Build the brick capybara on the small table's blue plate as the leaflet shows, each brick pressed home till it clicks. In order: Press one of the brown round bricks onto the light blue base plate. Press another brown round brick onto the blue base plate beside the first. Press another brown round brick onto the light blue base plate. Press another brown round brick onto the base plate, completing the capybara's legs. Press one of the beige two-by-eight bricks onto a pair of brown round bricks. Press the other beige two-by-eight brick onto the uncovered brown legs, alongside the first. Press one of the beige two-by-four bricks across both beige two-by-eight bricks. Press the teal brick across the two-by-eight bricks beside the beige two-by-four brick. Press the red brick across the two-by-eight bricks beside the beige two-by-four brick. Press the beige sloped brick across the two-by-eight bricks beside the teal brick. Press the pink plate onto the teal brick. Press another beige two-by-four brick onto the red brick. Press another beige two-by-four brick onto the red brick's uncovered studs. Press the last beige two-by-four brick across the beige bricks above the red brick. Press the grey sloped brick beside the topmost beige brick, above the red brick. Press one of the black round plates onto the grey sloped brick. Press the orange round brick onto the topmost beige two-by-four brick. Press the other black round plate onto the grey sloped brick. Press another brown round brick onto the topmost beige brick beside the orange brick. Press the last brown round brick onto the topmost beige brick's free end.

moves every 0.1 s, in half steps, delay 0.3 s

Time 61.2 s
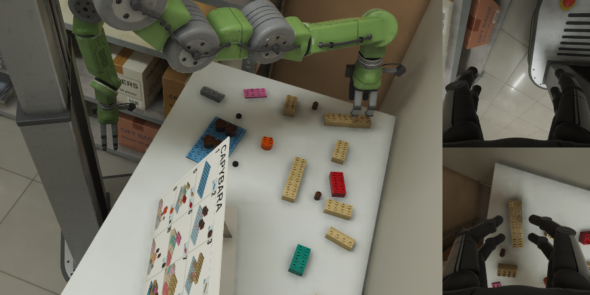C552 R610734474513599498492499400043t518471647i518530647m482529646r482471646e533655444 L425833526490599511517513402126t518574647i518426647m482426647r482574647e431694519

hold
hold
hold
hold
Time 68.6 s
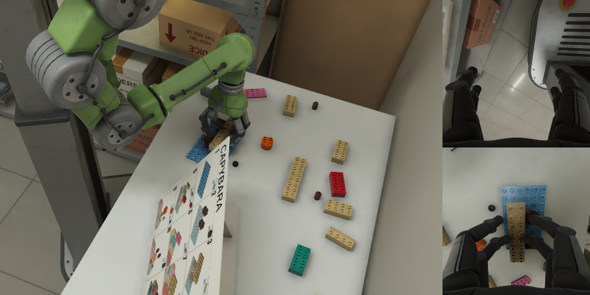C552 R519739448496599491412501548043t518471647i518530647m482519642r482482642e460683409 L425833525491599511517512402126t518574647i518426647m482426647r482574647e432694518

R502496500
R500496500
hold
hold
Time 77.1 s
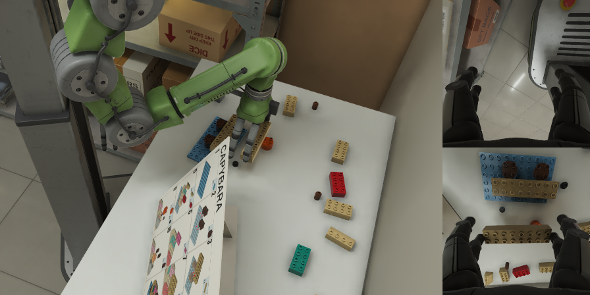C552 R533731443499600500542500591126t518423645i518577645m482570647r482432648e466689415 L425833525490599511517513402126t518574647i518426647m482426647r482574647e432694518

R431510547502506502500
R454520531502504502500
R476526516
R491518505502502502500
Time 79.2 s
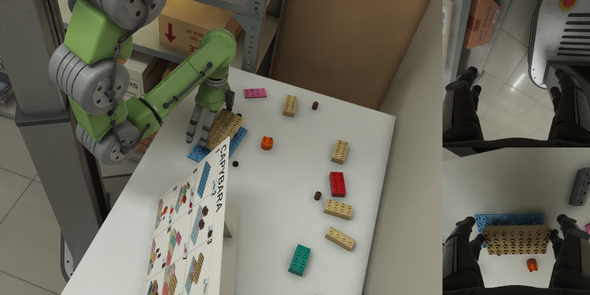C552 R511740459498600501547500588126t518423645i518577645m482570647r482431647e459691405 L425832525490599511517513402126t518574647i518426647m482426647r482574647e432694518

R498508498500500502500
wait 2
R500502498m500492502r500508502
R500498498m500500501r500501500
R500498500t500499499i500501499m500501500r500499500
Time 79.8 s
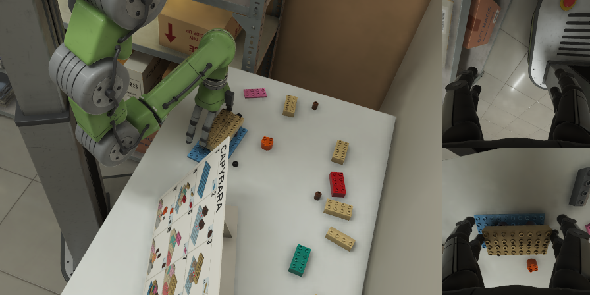C552 R511741459499600501547500588126t518423645i518577645m482570647r482431647e458691404 L425833525490599511517513402126t518574647i518426647m482426647r482574647e432694518

R500496500t500498499i500502499m500501500r500498500
R500496500t500497498i500503498m500501499r500498500
R500494500t500496498i500504498m500502499r500497500
R500490500i500504498m500506497r500493497
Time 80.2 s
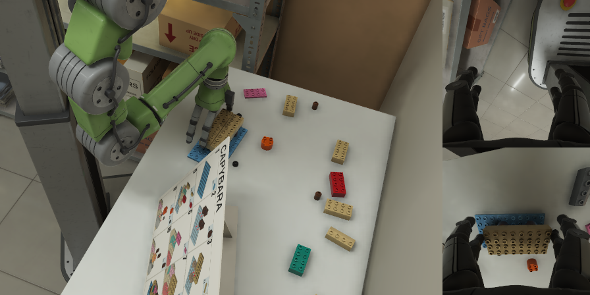C552 R511740459498600501547500588126t518423645i518577645m482572647r482431647e459691405 L425833525490599511517513402126t518574647i518426647m482426647r482574647e432694518

R500484498t500499499i500501499m500506497r500493496
R502484500t500501500i500499500r500494497
R502486502500500498500i500498501m500503499
Rt500501501i500499501
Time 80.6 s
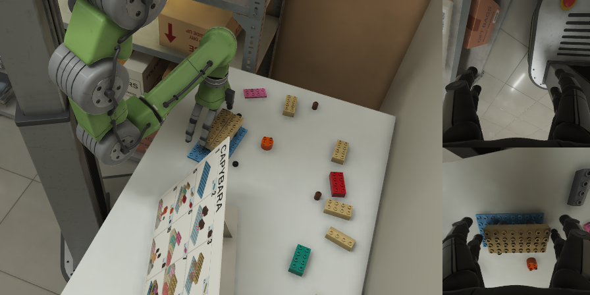C552 R511739459498600501547500588126t518419643i518581643m482574646r482426647e459691405 L425833525490599511517513402126t518574647i518426647m482426647r482574647e432694518

R502496500
hold
R500500500
Rm500494503r500506503
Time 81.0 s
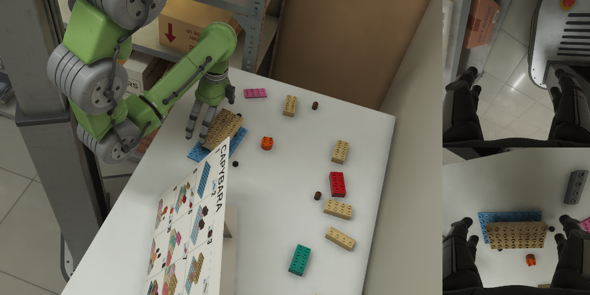C552 R511736459499600501547500588126t518420643i518580643m482580644r482420644e459690405 L425833525490599511517513402126t518574647i518426647m482426647r482574647e432694518

Rm500492503r500509503
Rm500483506r500517506
Rm500483505r500517505
Rm500483504r500517504
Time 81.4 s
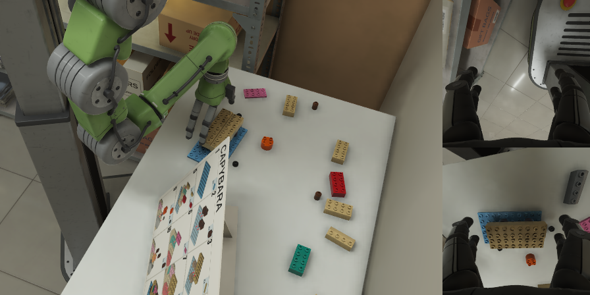C552 R511736459499600501547500588126t518420643i518580644m482577645r482423645e459690405 L425833525490599511517513402126t518574647i518426647m482426647r482574647e432694518

Rm500486503r500515503
Rm500489501r500512501
Rm500491500r500509500
Rm500494500r500507500
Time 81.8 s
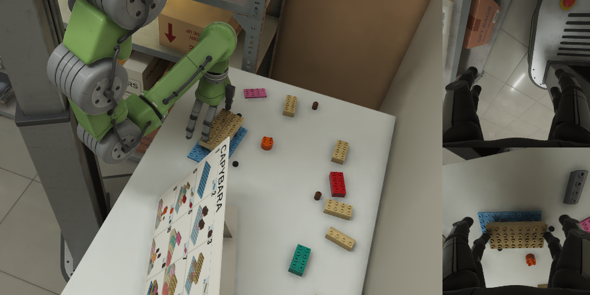C552 R511736459499600501547500588126t518420644i518580644m482558651r482442650e459690405 L425833525490599511517513402126t518574647i518426647m482426647r482574647e432694518

Rm500494499r500506499
Rm500494499r500506499
Rm500495499r500505499
Rm500495499r500505499
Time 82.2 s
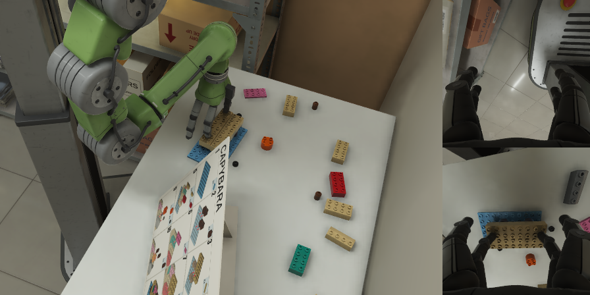C552 R511736459499600501547500588126t518420644i518580644m482548651r482453651e459690405 L425833525490599511517513402126t518574647i518426647m482426647r482574647e432694518

Rm500495499r500505499
R500506500m500495498r500505498
R500512500m500495498r500504498
R500518498m500495498r500504498
R498524498500502502500m500493498r500507498
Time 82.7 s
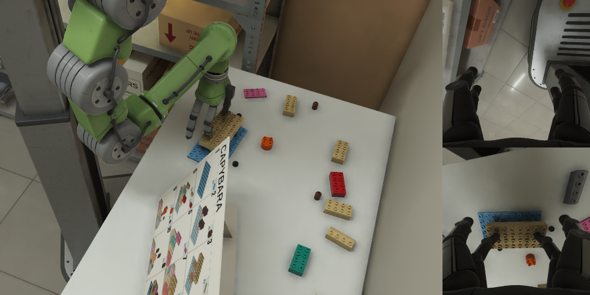C552 R511736459499600501547500588126t518420644i518580644m482540650r482461650e459690405 L425833525490599511517513402126t518574647i518426647m482426647r482574647e432694518

R496530496m500490498r500509499
R497530494m500487498r500506499
R495528489m500487499
Rm500490501
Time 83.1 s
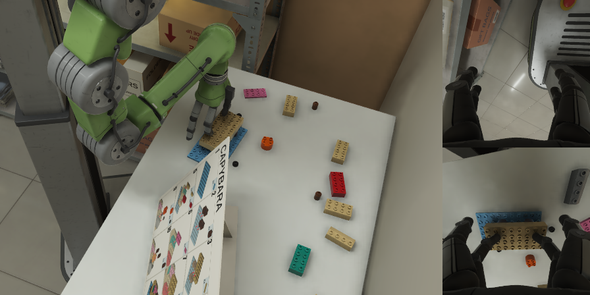C552 R511738459500600501548499588126t518420644i518580644m482537647r482464647e459690405 L425832525490599511517513402126t518574647i518426647m482426647r482574647e432694518

R495526489m500493503
hold
hold
R495530489495500508500r500504500
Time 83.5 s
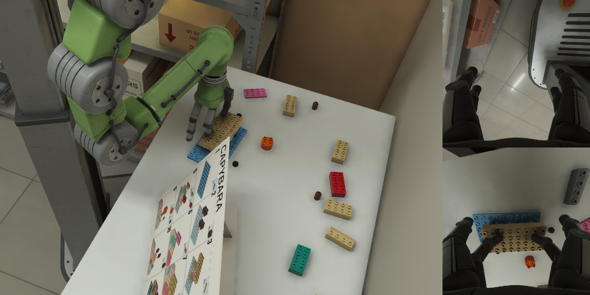C552 R511739460501600503548497588126t518420644i518580644m482535644r482466645e458691404 L425833526490599511517512402126t518574647i518426647m482426647r482574647e432694518

R495532489
R495534489
hold
Rm500495502
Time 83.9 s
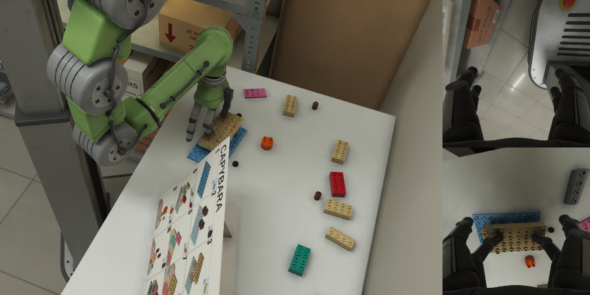C552 R511739459502600503548496588126t518420644i518580644m482536645r482467646e458691403 L425833526490599511517512402126t518574647i518426647m482426647r482574647e432694518

Rm500493503
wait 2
R497514494
R498496496
R500492498m500495500
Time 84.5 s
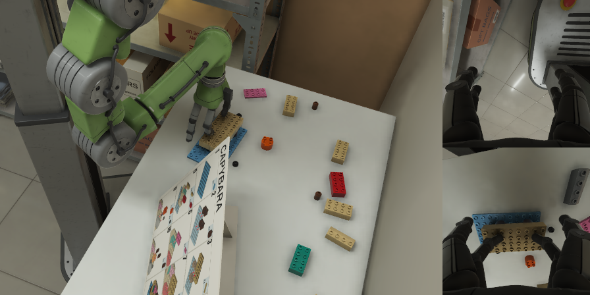C552 R511739459503600503547496588126t518420644i518580644m482536645r482467645e458691403 L425833525490599511517512402126t518574647i518426647m482426647r482574647e432694518

R502490498m500495498
R500486500m500500499
R498486500m500502500
R500490500
